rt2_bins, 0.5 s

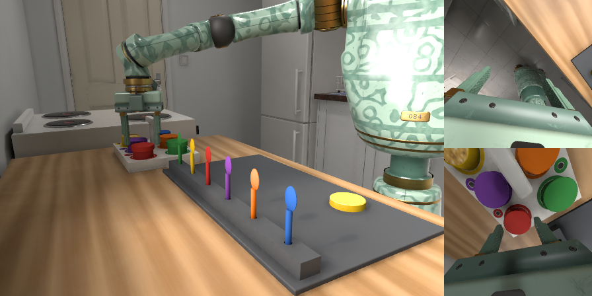R 473 -582 70, 1 0 -100, -58 81 -1, 65. L 470 278 188, 0 0 -100, 0 -100 0, 110. Base. Camera 1025 1 234, -82 -52 -24, -53 85 -2

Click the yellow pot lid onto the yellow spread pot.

0 121 164 184 129 129 130 88 128 128 128 128 128 128 0 128 128 128
